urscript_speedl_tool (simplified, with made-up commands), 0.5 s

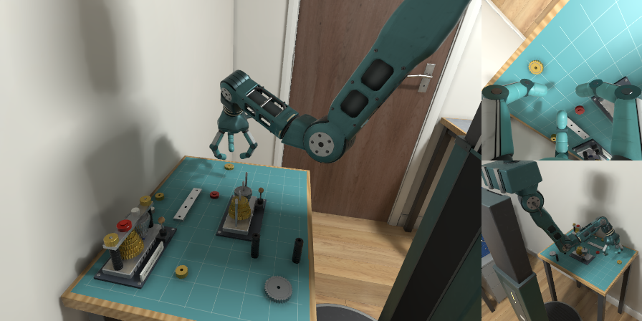R -16 381 752, 0 100 -1, 13 -1 -99, 49, tips 0 -33 137, 28 16 138, -29 17 138. Base. Camera 461, 1 47 88, 100 -3 0

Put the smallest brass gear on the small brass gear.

speedl(in_tool([-0.005, -0.119, 0.104, 0.00, 0.00, -0.03]), a=5)
rq_move(170)
set_thumb([0.000, 0.000, 0.000])
set_index([0.000, 0.000, 0.000])
set_middle([0.000, 0.000, 0.000])
set_base([0.000, 0.000, 0.000])
